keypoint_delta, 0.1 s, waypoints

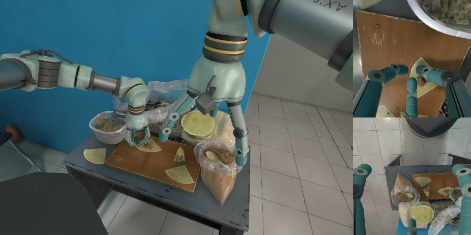R 74 233 281, 0 100 0, -64 0 77, 142, tips 0 -82 147, 71 41 147, -71 41 147. L -128 557 590, -3 100 -4, -37 3 93, 16, tips 0 16 146, 14 -8 147, -14 -8 146. Camera 616, 4 58 81, 100 -7 0

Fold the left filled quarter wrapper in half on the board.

R500500500500500500500500500 L499505499501500496498500504t500500500i500501500m500500500
